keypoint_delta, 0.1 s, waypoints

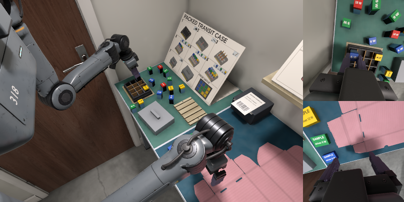R 94 605 235, 0 100 0, 37 0 -93, 94. L -173 660 779, 15 98 8, 47 0 -88, 23. Base. Camera 739, -10 75 65, 99 13 0

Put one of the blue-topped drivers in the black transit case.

R500500500 L499503500497500505502500495 B500501500
